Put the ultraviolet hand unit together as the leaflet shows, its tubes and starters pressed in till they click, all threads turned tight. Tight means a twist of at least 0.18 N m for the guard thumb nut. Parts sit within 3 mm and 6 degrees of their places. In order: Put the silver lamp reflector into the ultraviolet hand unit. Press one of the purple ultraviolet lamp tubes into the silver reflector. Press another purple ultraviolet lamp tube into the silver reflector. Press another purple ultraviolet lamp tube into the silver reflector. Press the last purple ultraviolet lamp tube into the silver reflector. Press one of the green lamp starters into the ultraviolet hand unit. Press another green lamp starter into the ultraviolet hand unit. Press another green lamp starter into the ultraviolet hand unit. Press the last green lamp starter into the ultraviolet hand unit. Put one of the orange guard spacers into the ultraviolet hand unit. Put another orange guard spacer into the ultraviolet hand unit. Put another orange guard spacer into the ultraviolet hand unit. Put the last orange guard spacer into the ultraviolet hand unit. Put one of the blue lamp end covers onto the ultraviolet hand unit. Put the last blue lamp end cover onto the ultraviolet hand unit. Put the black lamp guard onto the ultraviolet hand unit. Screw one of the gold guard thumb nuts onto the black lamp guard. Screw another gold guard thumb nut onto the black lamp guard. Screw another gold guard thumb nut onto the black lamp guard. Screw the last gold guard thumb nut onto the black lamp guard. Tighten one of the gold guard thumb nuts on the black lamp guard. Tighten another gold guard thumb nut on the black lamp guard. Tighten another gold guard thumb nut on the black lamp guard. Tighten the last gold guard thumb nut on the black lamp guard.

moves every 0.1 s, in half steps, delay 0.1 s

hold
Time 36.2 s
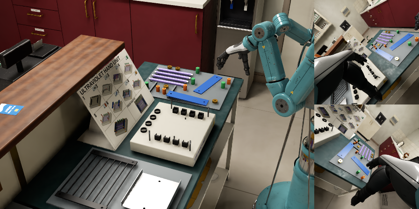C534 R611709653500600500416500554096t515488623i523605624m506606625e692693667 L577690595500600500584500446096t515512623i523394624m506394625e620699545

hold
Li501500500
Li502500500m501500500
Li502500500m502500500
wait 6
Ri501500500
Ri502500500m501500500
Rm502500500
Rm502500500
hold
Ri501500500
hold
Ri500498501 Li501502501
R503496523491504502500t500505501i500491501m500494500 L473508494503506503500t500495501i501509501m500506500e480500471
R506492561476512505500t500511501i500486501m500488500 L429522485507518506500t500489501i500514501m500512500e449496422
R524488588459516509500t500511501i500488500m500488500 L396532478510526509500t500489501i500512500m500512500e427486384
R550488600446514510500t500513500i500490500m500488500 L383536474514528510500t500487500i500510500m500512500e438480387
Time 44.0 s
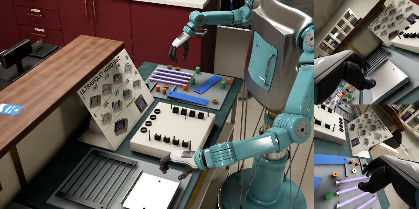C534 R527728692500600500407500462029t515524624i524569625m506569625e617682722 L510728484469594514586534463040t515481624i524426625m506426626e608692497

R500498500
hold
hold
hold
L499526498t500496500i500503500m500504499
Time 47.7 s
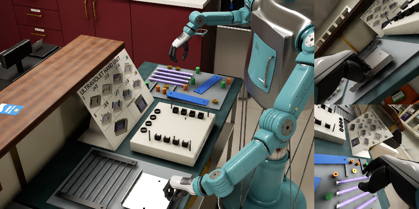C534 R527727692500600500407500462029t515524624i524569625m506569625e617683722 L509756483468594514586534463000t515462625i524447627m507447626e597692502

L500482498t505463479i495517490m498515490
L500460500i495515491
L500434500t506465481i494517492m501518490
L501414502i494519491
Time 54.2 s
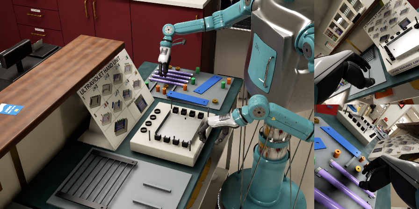C534 R508749693501600500462500408022t515528624i524565625m506565625e583685715 L547720515478598502597522487030t515476624i523431625m507430625e648702498

L570486393498486481500
L576486395500486482500e557454476
L577486399500486482500
L571488410500488484500
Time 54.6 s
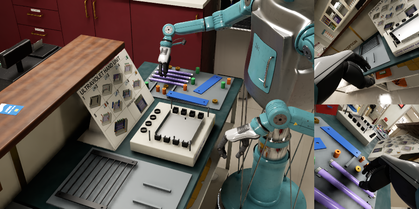C534 R508749693501600500462500408022t515528624i524565625m506565625e583685715 L562717492491600501600509497030t515476624i523431625m507430625e659691490

L556490427499490487500
L533494456
L512498484499498496500
hold
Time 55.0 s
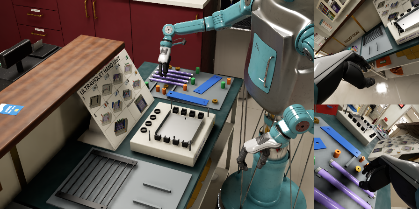C534 R508749693500600500462500408022t515528624i524565625m506565625e583685715 L574715477499600501600501504030t515476624i523431625m507430625e666686489

hold
hold
Re499490506
Re494474517
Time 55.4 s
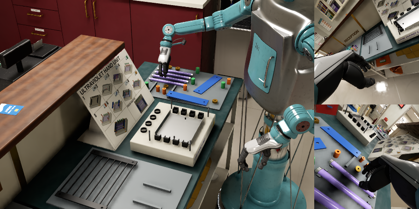C534 R508749693501600500462500408022t515528624i524565625m506565625e583685715 L574715477500600500600500504030t515476624i523431625m507430625e666686489

Re491462522
Re489460522
Re488462518
Re488464516
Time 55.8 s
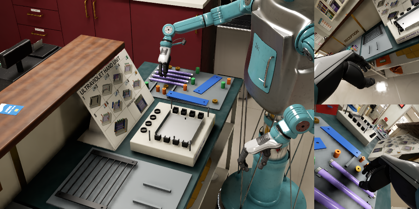C534 R508749693501600500462500408022t515528624i524565625m506565625e581678719 L574715477500600500600500504030t515476624i523431625m507430625e666686489

Re487466511
Re486468509
Re486470507
Re486472505
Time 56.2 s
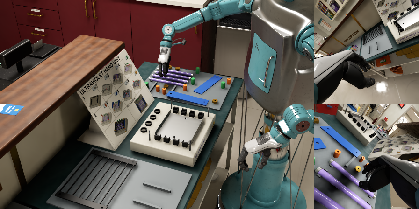C534 R508749693501600500462500408022t515528624i524565625m506565625e578671721 L574715477500600500600500504030t515476624i523431625m507430625e666686489

Re486474505
Re487474503
Re487476501
Re485476501
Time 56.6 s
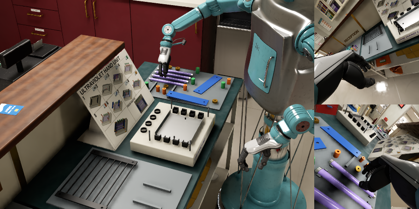C534 R508749693501600500462500408022t515528624i524565625m506565625e575666722 L574715477500600500600500504030t515476624i523431625m507430625e666686489

Re488480499
Re488482499
R500500502
hold
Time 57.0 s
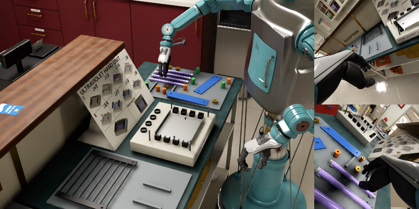C534 R508749693500600500462500408022t515528624i524565625m506565625e573661722 L574715477500600500600500504030t515476624i523431625m507430625e666686489

hold
R500504500
R498526500
R498550500500500502500
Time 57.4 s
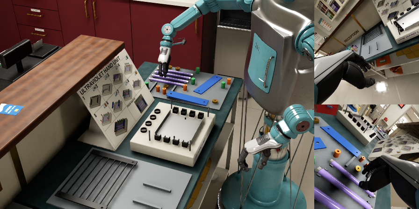C534 R508749694501600500462500408022t515528624i524565625m506565625e572661722 L574715477500600500600500504030t515476624i523431625m507430625e666686489

R498556500
R500546500
R500526500
R500510500502500500500t500503500i500497500m500498500
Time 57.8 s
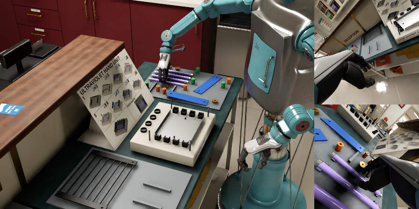C534 R508759694500600499462499408022t515528624i524565625m506565625e570668718 L574715477500600500600500504030t515476624i523431625m507430625e666686489

Rt500506500i500495500m500496500
R500500500
Rt500504500i500496500m500496500
Rt500503499i499499500m501500500
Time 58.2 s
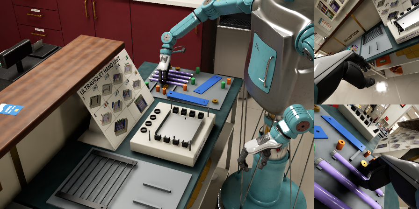C534 R508760694500600500462500408014t515533625i524562625m506562625e570669717 L574715477500600500600500504030t515476624i523431625m507430625e666686489

Rt501508497i499496498m500498498
R500498500t501514495i499493497m500495497
R500482500
R500460500t501513496i499493498m499494498
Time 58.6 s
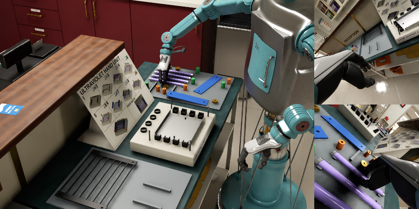C534 R508760694500600500462500408011t515535624i524561625m506561624e570669717 L574715477500600500600500504030t515476624i523431625m507430625e666686489

R500430500e514448528
R500404498
R503386486500506498500
R507386469501512496500
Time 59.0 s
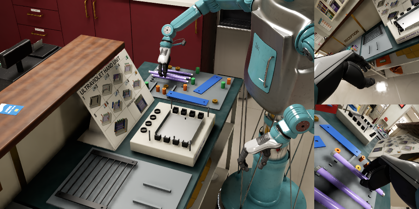C534 R507747693499600501461500408011t515535624i524561625m506561624e573659723 L574715477500600500600500504030t515476624i523431625m507430625e666686489

R515414436502524492500
R520450408502534490500
R523478392503540488500
R524490391503540488500
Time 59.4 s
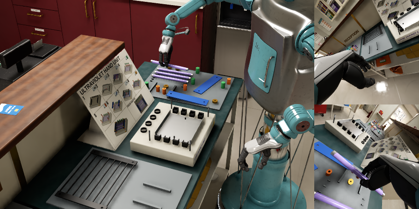C534 R511729682504600503448504415011t515535624i524560625m506561624e578650728 L574715477500600500600500504030t515476624i523431625m507430625e666686489

R524498389503542488500
R522500388503544488500
R523500384503544488500e443524462
R525500378503546488500
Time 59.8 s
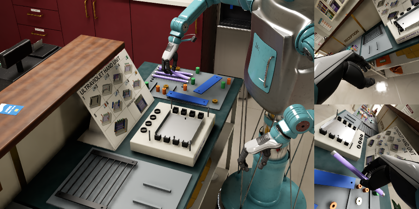C534 R516728659513599503426512434010t515535624i524560625m506561624e573652724 L574715477500600500600500504030t515476624i523431625m507430625e666686489

R526500375503550486500
R526500373503550486500
R526500373505550487500
R528502373505550487500e424544377
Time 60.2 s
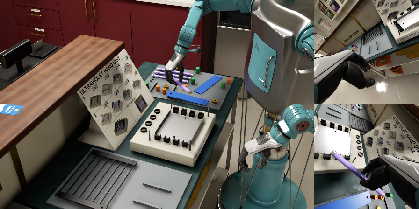C534 R522728633523597500410521462010t515535624i524561625m506561624e558661710 L574715477500600500600500504030t515476624i523431625m507430625e666686489

R528502375505550487500e435538367
R528500375505548487500e449534358
R528500373505548487500e465532354
R528500373505548487500e478528349
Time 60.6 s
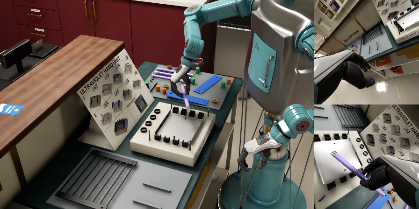C534 R528728606531595494405531497010t515535624i524561625m506561624e544669683 L574715477500600500600500504030t515476624i523431625m507430625e666686489

R529506377505546489500e495524355
R527518387502542490500e510524369
R521534410502534492500e521524394 L502500500
R514554450501518494500e521526439
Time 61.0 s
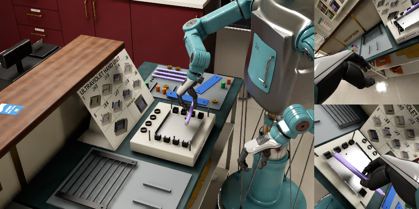C534 R534729581536592486412539529010t515535624i524561625m506561624e543675653 L574715477500600500600500504030t515476624i523431625m507430625e666686489

R504556484500506498500
R500536500
hold
hold
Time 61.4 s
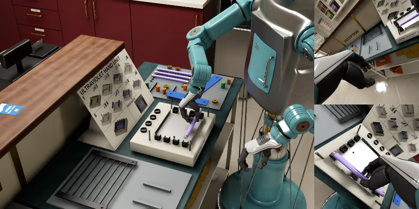C534 R536739574537591484416541537010t515535624i524561625m506561624e546679645 L574715477500600500600500504030t515476624i523431625m507430625e666686489

hold
hold
R500514502500502502500t502515495i498491497m500493498
R500526502t502518494i498490497m500492497
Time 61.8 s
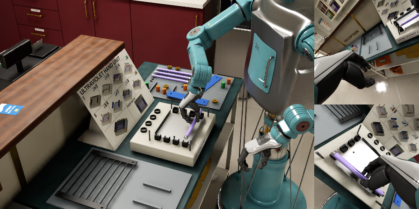C534 R536739574537592484416540536010t515535624i524560625m506561624e546679646 L574715477500600500600500504030t515476624i523431625m507430625e666686489

R500530500498502500500t502518493i498490496
R500524500t501514495i499492497m500493497
R500514500t500505499i500497499m500498499
R499502498t500499500i500501500m500501500
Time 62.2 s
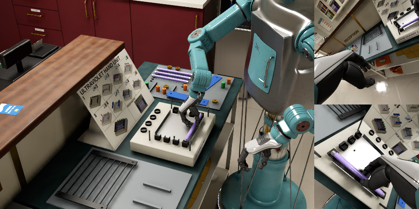C534 R536745574537591483416541537010t515535624i524560625m506561624e548682646 L574715477500600500600500504030t515476624i523431625m507430625e666686489

R486482490t500499500i500502500m500502500
R476468482t501504499i499499500m500499500
R483474484t502517495i499492498m500493498
R500494490t503527489i498487496m499487495
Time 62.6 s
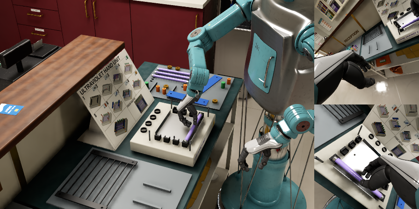C534 R533741572537591483416540537010t515536624i523561625m506561624e547680644 L574715477500600500600500504030t515476624i523431625m507430625e666686489

R509502496t500497502i501501501m500500501
R509504496t499492504i501500502m500500503
R507502497t499493504m501500503
R502502499t500500501i500495500m501497501
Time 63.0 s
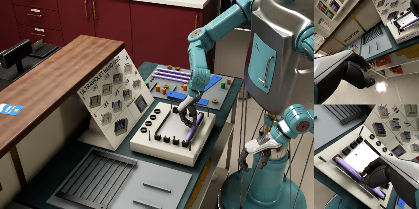C534 R534741571536591483416540537002t515540624i524557626m506557625e547680643 L574715477500600500600500504030t515476624i523431625m507430625e666686489

R504512501t500504500i500494500m500495500
R504522501t500503499i499497499m500498499
R508528500t501515494i498492497m499493497
R512530501500500498500t502520492i497491496m499493497
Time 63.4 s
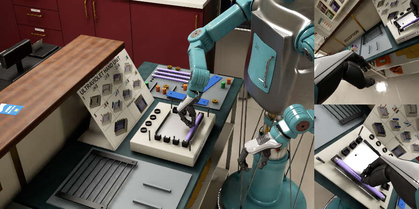C534 R533742571536592483416540537000t515542624i523552625m506550622e547680643 L574715477500600500600500504030t515476624i523431625m507430625e666686489

R515528499t502513495i499496498m500498500
R515526499t501499499i500505500m501507503
R513510499t500490500i501513501m501513503
R509490498t500487501m501515504e496492499
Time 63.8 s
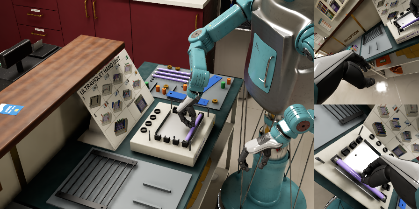C534 R533742571536592482416540537000t515541623i523553624m506550621e548680642 L575715477500600500600500504030t515476624i523431625m507430625e666686489

R500484500t500486501i501511500m500516505e492486500
R488488505t500494500i500503500
R488496505t500499500m500502501
R496502501i500499500m500498500
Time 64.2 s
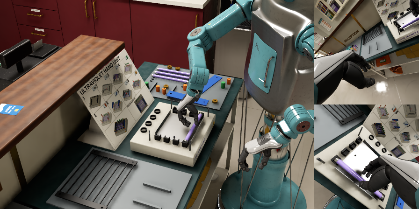C534 R533740572537591483416540537022t515529624i524565625m506567626e547679643 L575715477500600500600500504030t515476624i523431625m507430625e666686489

R507518497t500501500i500499500
R514530495t500503500i500497500m500496499
R510524494t500505500i500495500m500494499
R503512497i500495500
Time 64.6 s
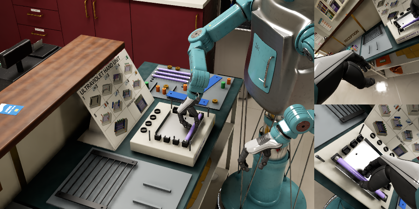C534 R534744571537591483416541537017t515531624i524563625m506563625e548680642 L574715477500600500600500504030t515476624i523431625m507430625e666686489

Rt500504500i500496500m500496500
R502504500t501503499i500498499m500499499
R502500500t502513496i499494498m500495498
R502498500t503522492i498490496m499491495
Rt503526489i497487495m499488494
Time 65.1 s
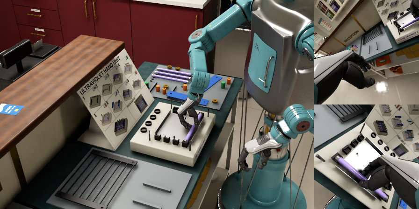C534 R534744571537591483417541537012t515533624i524560625m506560625e548681642 L574715477500600500600500504030t515476624i523431625m507430625e666686489

Ri497487495m499488494
Rt503525490i497486495m499487494 L500500500
hold
Ri498485494
Rt501513495i499493497m500493497
R502500500t501500500i501500500m501500500
R502502500t500499500i500501500m500501500
Rt500499500i500502500m500502500
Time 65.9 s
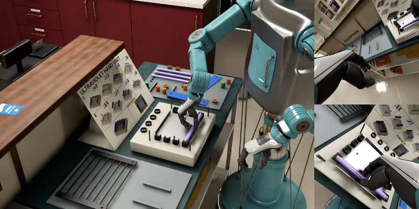C534 R534744571537591483416540537010t515535624i523560625m506560625e548681642 L574715477500600500600500504030t515476624i523431625m507430625e666686489

R498488501t500498500i499502500m500502500
R493466504
R490438514500496502500t500497500i500502500m500502500
R491416529500490502500t500497500i500502500
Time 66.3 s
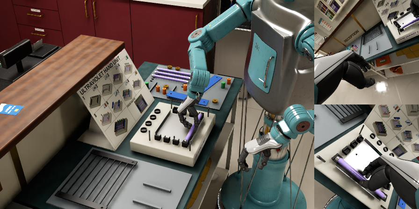C534 R534741571537591483416540537015t515533624i523563626m506563625e547680643 L574715477500600500600500504030t515476624i523431625m507430625e666686489

R490424559499480506500t500497500i501502500m500502500e469464571
R487458598498466510500e475472613
R485488624495456511500e491480642
R483500632495454511500e509480652
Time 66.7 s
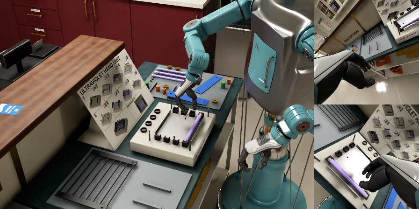C534 R531728583534593487410536524020t515529624i524565626m506565625e542673657 L574715477500600500600500504030t515476624i523431625m507430625e666686489

R484500630495454511500e524474652
R486500630497454512500t500499501e539470647
R486500630497454512500e555462642
R483500632495454511500
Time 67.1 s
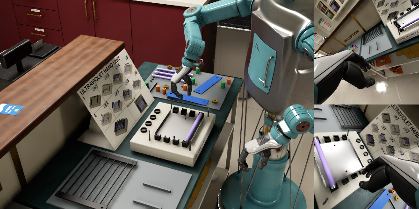C534 R528727611529596494404528492021t515529624i524565626m506565625e546668689 L574715477500600500600500504030t515476624i523431625m507430625e666686489

R483500632495456511500
R485500632497456512500
R483500632497454512500
R483500632495454511500
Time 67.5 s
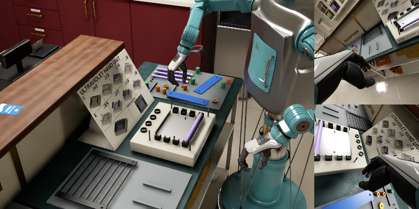C534 R524727638521598500410519460022t515528625i524565626m506565625e562659715 L574715477500600500600500504030t515476624i523431625m507430625e666686489

R484500628495456511500
R486500620495458511500
R486500612497460512500
R486500610497460512500
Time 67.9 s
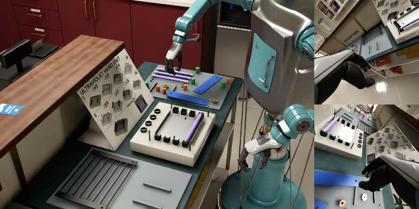C534 R520727665513599502426511434022t515528625i524565626m506565625e578650728 L574715477500600500600500504030t515476624i523431625m507430625e666686489

R486502610497460512500
R486510610495460511500
R488524610495460511500
R489548588496466509500
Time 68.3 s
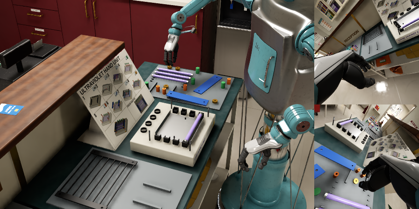C534 R517728688505600502446504416022t515528625i524565626m506565625e585646731 L574715477500600500600500504030t515476624i523431625m507430625e666686489

R491572553498478508500
R494584523
R498580508502496500500e468534478
R502556500
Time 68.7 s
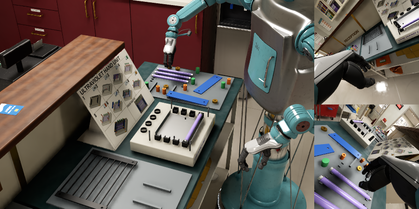C534 R515741701500600499461499408022t515528625i524565626m506565625e579653728 L574715477500600500600500504030t515476624i523431625m507430625e666686489

R498524500
R500506500
hold
hold
